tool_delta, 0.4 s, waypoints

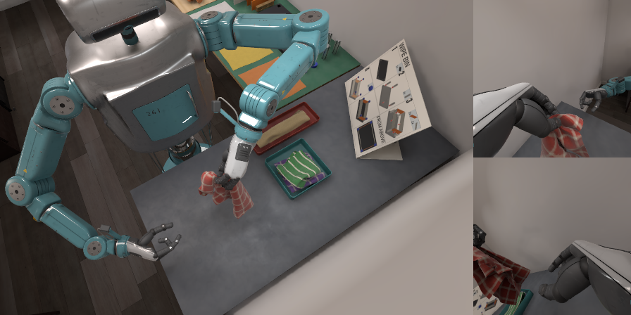R -234 807 141, 76 14 63, 64 -1 -77, 17, tips 15 24 124, 15 69 125, 7 43 74. L -72 627 251, -47 88 -4, -3 3 100, 0, tips 16 -41 123, 21 -55 125, 4 -53 124. Base. Camera 1781, -4 90 44, 100 5 0

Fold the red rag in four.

R509499512495502500499t501499500i500500500m500500500 L497500498510499481500t503480491i498515493m500506497 B500500500
